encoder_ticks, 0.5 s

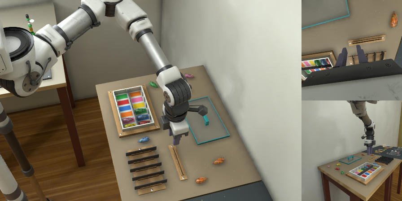R joints -32 101 109 116 88 69 102, 645 -168 68, 1 0 -100, -7 -100 0, 30. Torso joints 643. Base. Camera 303 -786 1071, 25 60 -76, 93 -38 0
1686,3199,3283,3367,3055,2828,3210,30,643,0,0,2048

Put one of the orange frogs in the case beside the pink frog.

1934,3137,3278,3129,3028,2861,3169,30,643,0,0,2048
